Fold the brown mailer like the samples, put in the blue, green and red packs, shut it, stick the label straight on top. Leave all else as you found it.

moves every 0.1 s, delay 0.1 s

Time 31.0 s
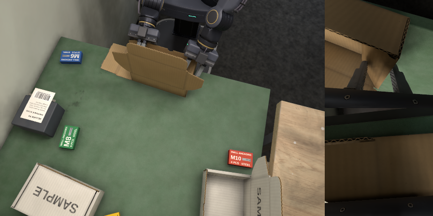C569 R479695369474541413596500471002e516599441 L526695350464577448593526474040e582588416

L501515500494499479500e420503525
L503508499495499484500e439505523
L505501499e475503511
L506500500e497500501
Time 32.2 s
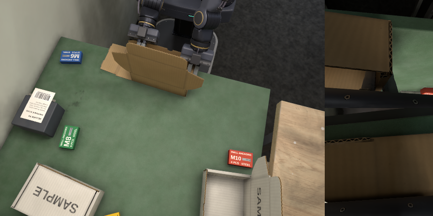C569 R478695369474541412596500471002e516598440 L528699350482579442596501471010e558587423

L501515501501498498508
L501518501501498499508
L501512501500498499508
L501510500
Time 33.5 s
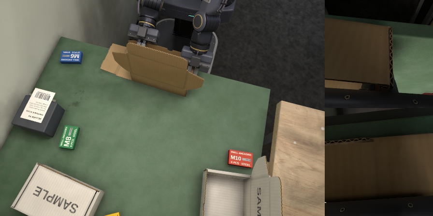C569 R478694369474540412596499471005e516599440 L528702350482581444596501472010e556589421

hold
R502492505504500500484 L501506499
R502476515510500498500 L501501499
R501471529514500496500 L501499501497499499500
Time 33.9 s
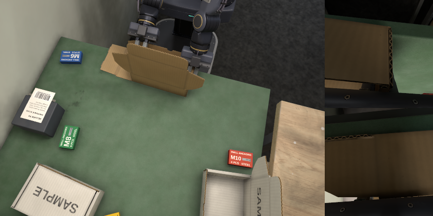C569 R479690372475547415596500472016e512592448 L529702350483581444596501473010e555589422

R498481543516500495500 L502499503497500500500
R495496549517501495500 L503501506
R494504549517501495500 L505502508500501500500
R495516537517500495500 L504502507
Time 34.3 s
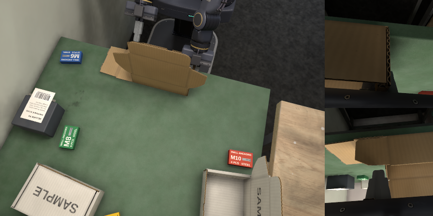C569 R477686391479568430596500472000e501580472 L530702352484580443596500472009e558588421

R495530517516500496500
R492532495515500497500
R490522480514501496500
R494512472513500496500
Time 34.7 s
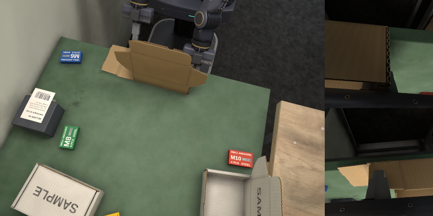C569 R475697393484582445596500472000e496580464 L530702352483581443596500472009e559588421

R502506469513500496500
R512504470515500496500
R521504475516500495500
R528504483516500495500
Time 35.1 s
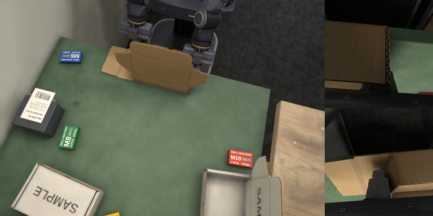C569 R477700380489593464596500472000e497585452 L531702352484581443596500473009e558588422

R531503493517500495500
R533502502518500495500
R528501510518500495500 L499502501499500501500
R521501512515500495500
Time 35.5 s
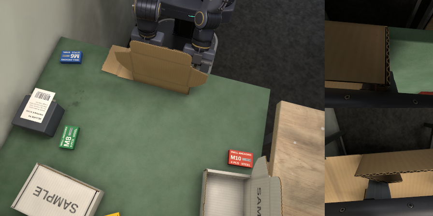C569 R490701377496599489596501472000e503591443 L530702352483580443596500471009e559588421

R511500509509500497500
R499491502499500500500
R488475493489500503500 L500502501
R479465489484500504500
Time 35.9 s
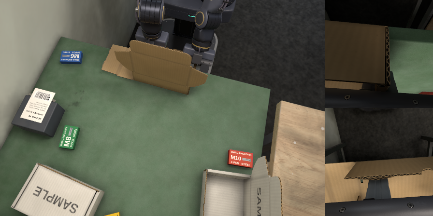C569 R493699379498600496596500472000e503592442 L530702352483580443596500471009e560588421

R475465492482500505500
R474476500483501502540
R474489509484503497500
R472499515484504494500
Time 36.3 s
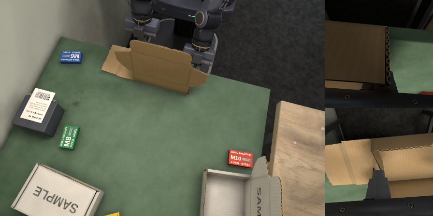C569 R482687377495595471596497471000e498584455 L530702352483580443596500471009e560588421

R473506520484504492500
R479509521486503493500
R487509519489502495500
R494509515492501497500
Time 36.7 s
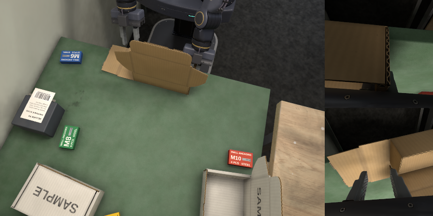C569 R472690386503586449593479469040e475579466 L530702352483580443596500471009e560588421

R495510515493501498500
R494511516493501498500
R495511516492501498500
R496511515493501498500
